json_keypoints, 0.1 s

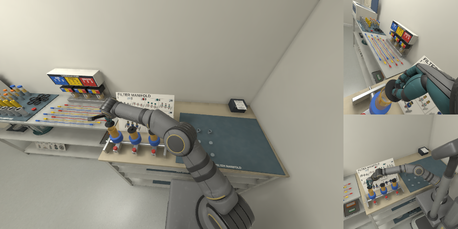R 388 564 1054, -15 25 -96, 87 50 -1, 10, tips 13 28 104, 17 51 105, 4 50 105. Base. Camera 19 170 1550, 68 8 -73, 11 -99 0
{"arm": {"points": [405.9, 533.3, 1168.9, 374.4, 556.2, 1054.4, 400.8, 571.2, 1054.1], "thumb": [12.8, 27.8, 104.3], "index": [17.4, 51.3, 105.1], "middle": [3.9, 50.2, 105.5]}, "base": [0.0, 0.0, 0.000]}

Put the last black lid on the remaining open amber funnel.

{"arm": {"points": [404.8, 538.9, 1160.1, 377.9, 564.8, 1045.7, 395.2, 574.8, 1045.6], "thumb": [13.8, 32.8, 103.3], "index": [17.1, 46.5, 103.6], "middle": [4.0, 49.1, 105.1]}, "base": [0.0, -0.1, 0.000]}
